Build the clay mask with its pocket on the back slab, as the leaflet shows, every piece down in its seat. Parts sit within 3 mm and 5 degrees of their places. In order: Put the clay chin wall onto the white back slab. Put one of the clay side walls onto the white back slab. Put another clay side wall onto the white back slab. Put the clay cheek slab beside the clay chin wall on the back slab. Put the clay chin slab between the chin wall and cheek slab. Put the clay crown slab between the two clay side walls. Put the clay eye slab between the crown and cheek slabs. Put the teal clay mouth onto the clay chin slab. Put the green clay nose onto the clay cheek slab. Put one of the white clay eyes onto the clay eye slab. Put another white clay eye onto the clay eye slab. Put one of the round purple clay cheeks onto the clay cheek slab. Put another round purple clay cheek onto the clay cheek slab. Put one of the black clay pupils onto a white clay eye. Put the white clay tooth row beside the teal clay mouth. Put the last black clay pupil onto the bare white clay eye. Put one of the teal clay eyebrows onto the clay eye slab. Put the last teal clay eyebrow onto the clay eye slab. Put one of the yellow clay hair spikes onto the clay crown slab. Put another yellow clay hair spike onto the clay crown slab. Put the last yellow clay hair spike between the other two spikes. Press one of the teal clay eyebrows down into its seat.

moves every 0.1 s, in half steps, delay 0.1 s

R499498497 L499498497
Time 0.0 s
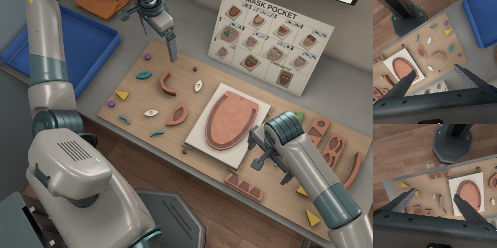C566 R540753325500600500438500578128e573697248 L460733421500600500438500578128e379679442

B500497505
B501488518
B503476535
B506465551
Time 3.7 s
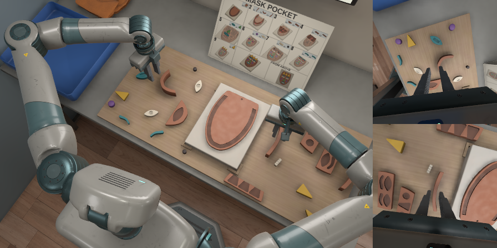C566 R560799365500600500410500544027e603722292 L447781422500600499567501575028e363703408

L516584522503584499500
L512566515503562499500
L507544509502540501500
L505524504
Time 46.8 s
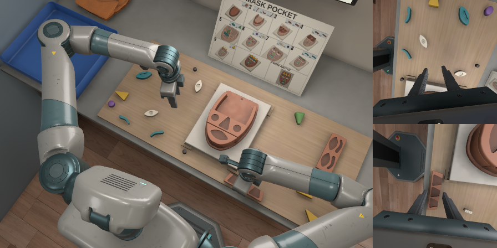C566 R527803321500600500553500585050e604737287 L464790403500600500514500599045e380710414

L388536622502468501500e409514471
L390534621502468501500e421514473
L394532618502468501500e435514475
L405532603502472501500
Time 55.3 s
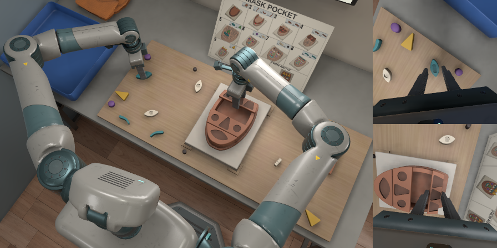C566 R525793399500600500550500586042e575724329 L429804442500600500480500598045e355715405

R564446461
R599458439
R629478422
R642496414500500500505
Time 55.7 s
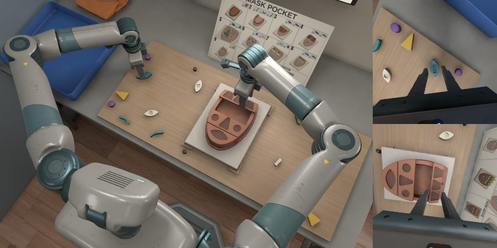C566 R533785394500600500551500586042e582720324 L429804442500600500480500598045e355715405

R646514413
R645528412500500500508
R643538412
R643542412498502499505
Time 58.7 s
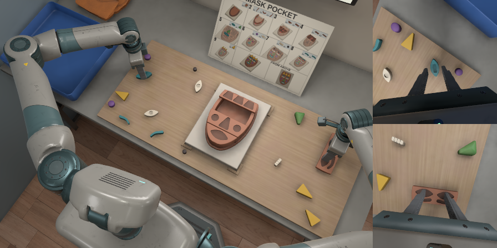C566 R605808352500600500552500585061e610728268 L430804441500600500480500598045e355715405

R499500497500500500483
R499498497
hold
hold
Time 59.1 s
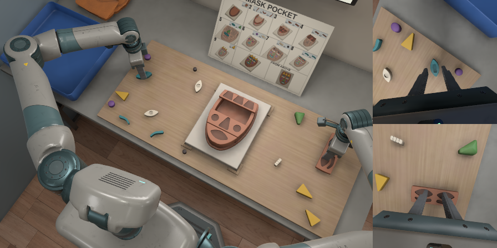C566 R605808352500600500552500585047e610728268 L430804441500600500480500598045e355715405

hold
R499490497
R496480499500498500500
R483460505500492500500
R466442514500482500500
R429434528500464500500
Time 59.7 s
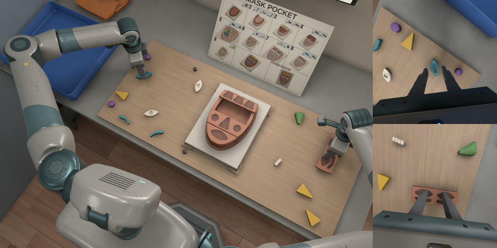C566 R604806352500600500551500586047e610727268 L430804441500600500480500598045e355715405

R395430540500446500500
R368432552500432500500
R356432554500426500500
R351432557500422500500e468472605
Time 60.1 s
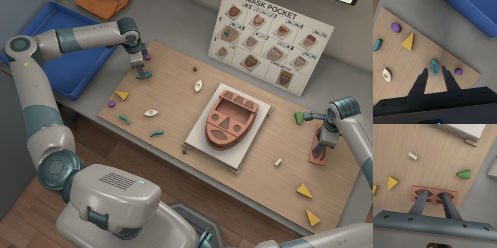C566 R590796358500600500528500596047e609724275 L430804441500600500480500598045e355715405

R351434557500422500500e463468608
R349440556500422500500e454466615
R347450557500420500500e444478620
R344468558499418502500e434484623
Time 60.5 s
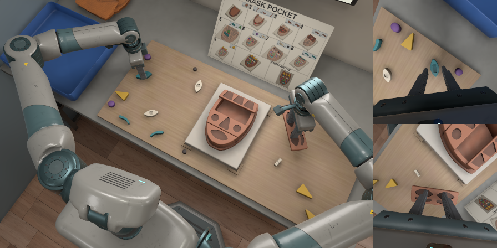C566 R566785368500600500484500599047e604719291 L429804441500600500480500598045e355715405

R342482560499418502500e426492622
R344496560499418502500e418498620
R347502557500420500500e411504615
R365510548502430501500
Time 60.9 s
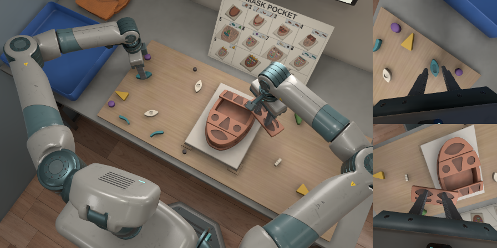C566 R541782378500600499441501581047e593716311 L429804442500600500480500598045e355715405

R389518540502442501500
R423524526502460501500
R452522517502474501500
R477514507
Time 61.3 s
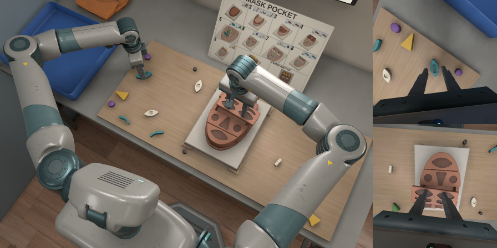C566 R521785385500600499417501555047e580718325 L429804442500600500480500598045e355715405

hold
hold
hold
R501506498 L501506496
R503514497 L501514496
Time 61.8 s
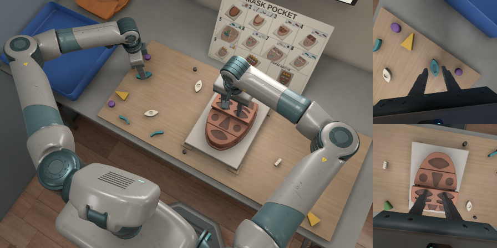C566 R518787387500600500414500551047e578720327 L429804441500600500480500598045e355715405

R503518497 L501522496
R503518497 L501522498
R501514498 L501518498
R499512497 L501514498
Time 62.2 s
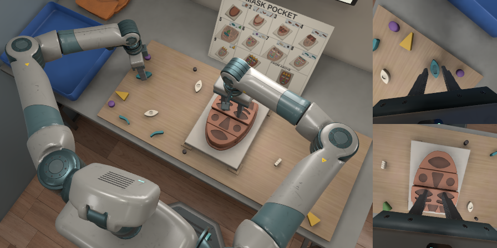C566 R518789387500600500414500551047e578721327 L430807441500600500480500598045e355717405

R499510497 L499510496
R501508496
R501504496
L501498498
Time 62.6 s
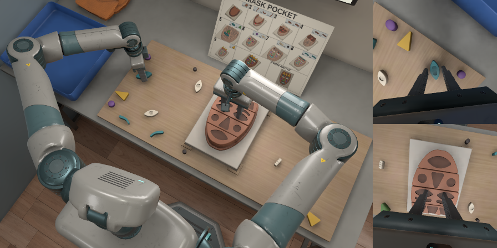C566 R518792387500600500414500551047e578723327 L429809441500600500480500598045e356718405

hold
hold
hold
R501500498500500500514
hold
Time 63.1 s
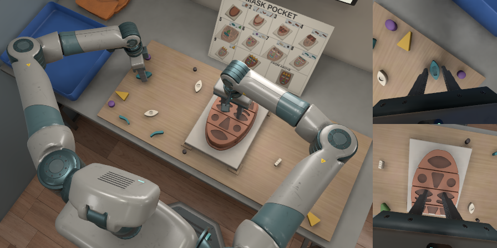C566 R518792387500600500414500551047e578723326 L429809441500600500480500598045e356718405

R501498498
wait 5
R501498496
hold
hold
R501498496 L501498498500500500481
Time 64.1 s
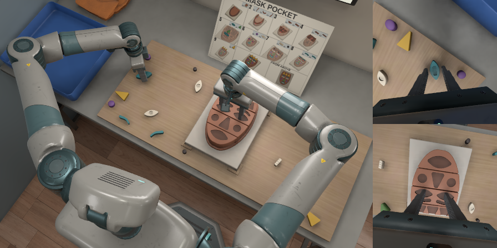C566 R518792387500600500414500551061e578723326 L430809441500600500480500598045e356718405

hold
hold
hold
R501494496 L501494496
R503488497 L501486496500500500493
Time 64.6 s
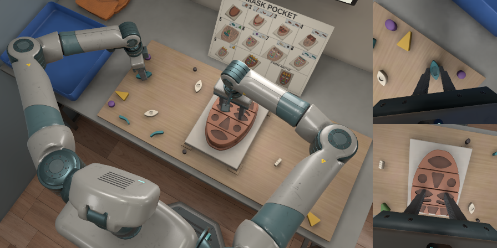C566 R518792387500600500414500551061e578723326 L429809441500600500480500598031e356718405

R513474498 L506472489500502500504
R530458498 L515454480500504500500
R564454499 L538444458500510500500
R603462502500498500500e524484481 L568442432500518500500e535478516
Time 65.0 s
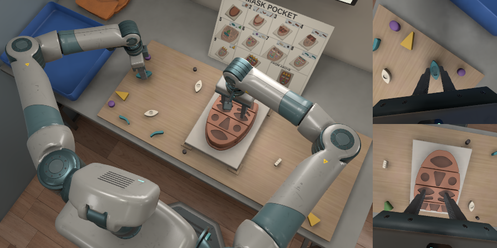C566 R521788387500600500414500551061e579721326 L431805440500600500481500598031e356717405

R638476503500498500497e553484444 L594446406499526502500e555478525
R660490502 L610452390499530502500e574478532
R671504502502498501497 L615454383499532502500e586484534
R668516503 L616452379500532500500e595484533
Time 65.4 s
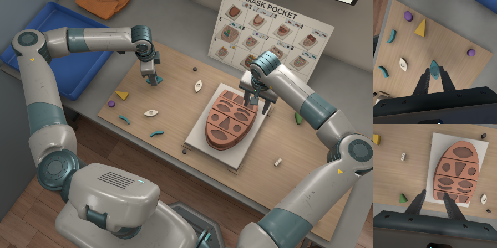C566 R542784388500600500413500550055e588718317 L445797426500600500495500600031e362713408

R661536505 L614452379498532499500e608478531
R651556504 L614454379498532499500
R635568502501498498495 L616454379498532499500
R612568501 L618454380498532499500
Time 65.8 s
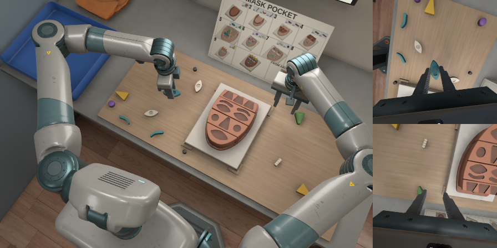C566 R568790389499600500413499549050e594719308 L464790406500600500513500599031e378709413

R583558499 L618458378500534500500e648478513
R553542499 L617468375500534500500e655480505
R530526500 L617478377500534500500e663488495
L613488380498532499500e662494484
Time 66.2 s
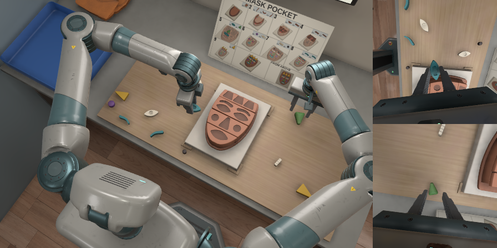C566 R582800389499600500412500548050e596724305 L484783387499600501532500595031e402706416

L606496391498530499500
L590504404499526497500
L568508426499520497500
L545510448499512497500
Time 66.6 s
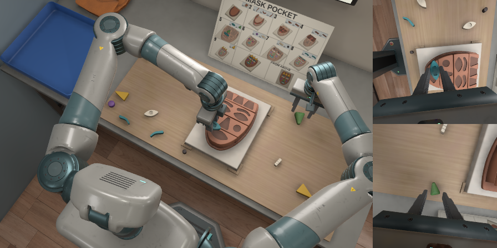C566 R583801389500600500412500548050e596725305 L501783370499600500547500588031e427705413

L526510469501508498500
hold
hold
hold
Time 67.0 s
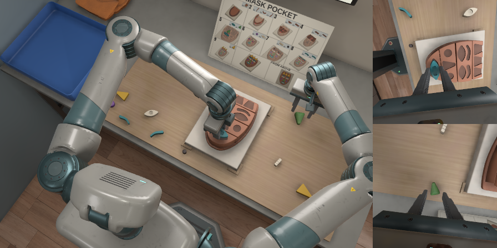C566 R583801389500600500412500548050e596725305 L506785365500600500551500586031e436706411

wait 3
R496498499 L496500501
hold
hold
L496498501
hold
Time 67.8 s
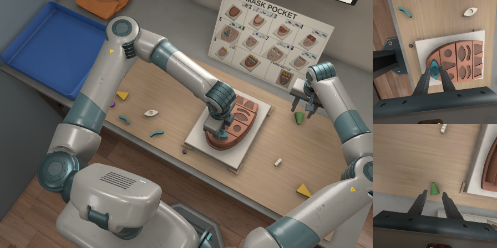C566 R583801389500600500412500548050e596725305 L505785365500600500551500586031e435707411

hold
L498498499
R496504499 L498502499
R496516501 L498510499
R496528501 L499518497
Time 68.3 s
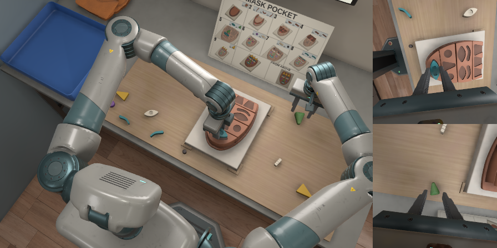C566 R583801389500600500412500548050e596725305 L505785365500600500551500586031e435707411

R496534499 L499520497
R496534499 L500518500
R496528499 L498516499
R496520499 L498514499
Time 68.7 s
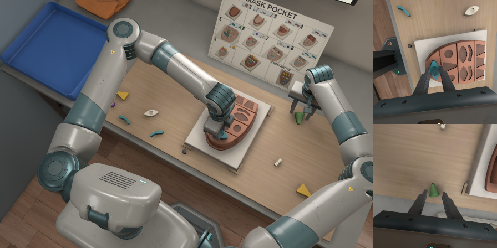C566 R583806389500600500413500548050e595727305 L505788365500600501551500586031e435709411

R498512499 L497512497
hold
hold
L498502499
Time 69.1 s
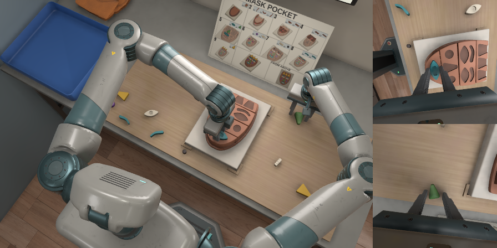C566 R582809389500600500412500548050e595729306 L505790365500600500551500586031e435710411

hold
hold
L498498499
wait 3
R497498497500500500480 L498498499500500500510
L498500499500500500506
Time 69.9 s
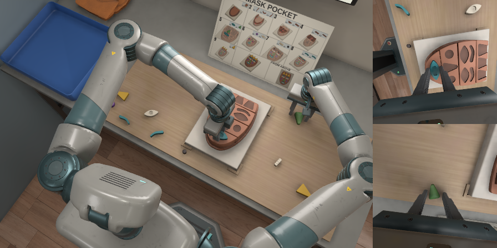C566 R582810389500600500412500548050e595729306 L505790365500600500551500586031e435710411

hold
R498498499
R498494499 L497496497
R498484499500500500494 L496486499
R492468497500508500500 L486470504500496500500
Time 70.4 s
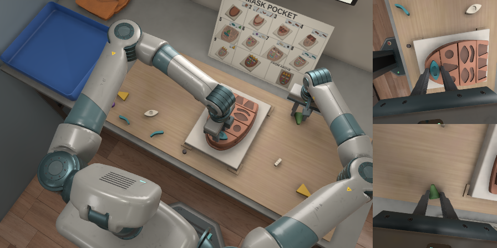C566 R582810389500600500412500548034e595729305 L505790365500600500551500586037e435710411

R480448495500526500500 L465452515500490500500
R463434491500548500500 L432448531500480500500
R444430489500572500500 L393466547500470500500
R431434485498590499500 L366492564500462500500
